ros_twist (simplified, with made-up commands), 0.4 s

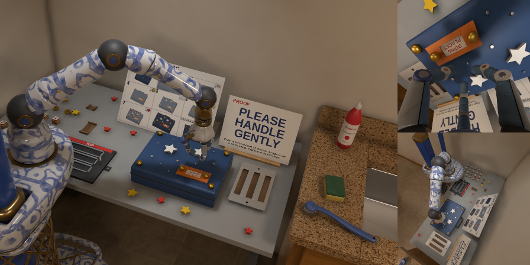R 282 -529 138, 0 -1 -100, 88 48 0, 34, tips 0 -25 145, 22 12 145, -21 12 145. Base. Camera -899 -744 1215, 76 15 -63, 26 -96 9

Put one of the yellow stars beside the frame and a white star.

twist: {linear: {x: -0.256, y: -0.046, z: -0.012}, angular: {x: 0.06, y: -0.18, z: -0.30}}
gripper: {position: 0.037}
thumb: {thumb_x: 0.000, thumb_y: -0.005, thumb_z: 0.003}
index: {index_x: 0.004, index_y: 0.003, index_z: 0.006}
middle: {middle_x: -0.010, middle_y: 0.003, middle_z: 0.003}
cmd_vel: {linear: {x: 0.000, y: 0.000}, angular: {z: 0.000}}
